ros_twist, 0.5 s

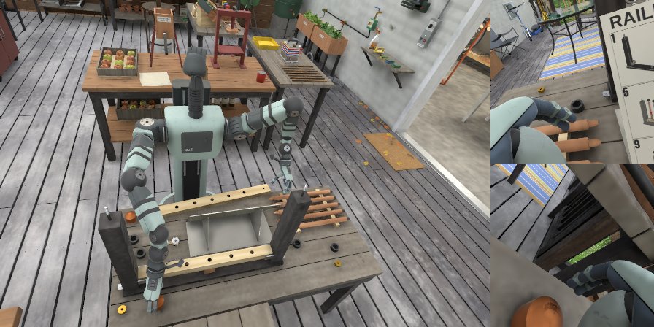R 681 -219 705, -1 0 -100, 94 -34 0, 70, tips 13 -2 105, 19 80 106, 6 81 105, -8 34 55. L 300 403 821, 21 -45 -87, -90 -43 0, 73, tips 13 3 105, 20 -83 105, 5 -83 106, -8 -34 55. Base. Camera 1093 -147 1814, -67 29 -68, 26 95 15

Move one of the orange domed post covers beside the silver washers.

right_twist: {linear: {x: -0.002, y: -0.003, z: -0.058}, angular: {x: -0.01, y: -0.01, z: 0.02}}
right_gripper: {position: 0.042}
right_thumb: {thumb_x: 0.000, thumb_y: 0.031, thumb_z: 0.000}
right_index: {index_x: 0.001, index_y: -0.027, index_z: 0.000}
right_middle: {middle_x: 0.000, middle_y: -0.028, middle_z: 0.000}
right_ring: {ring_x: 0.000, ring_y: 0.000, ring_z: 0.000}
left_twist: {linear: {x: 0.000, y: 0.000, z: 0.000}, angular: {x: 0.00, y: 0.00, z: 0.00}}
left_gripper: {position: 0.073}
left_thumb: {thumb_x: 0.000, thumb_y: 0.000, thumb_z: 0.000}
left_index: {index_x: 0.000, index_y: 0.000, index_z: 0.000}
left_middle: {middle_x: 0.000, middle_y: 0.000, middle_z: 0.000}
left_ring: {ring_x: 0.000, ring_y: 0.000, ring_z: 0.000}
cmd_vel: {linear: {x: 0.000, y: 0.000}, angular: {z: 0.000}}
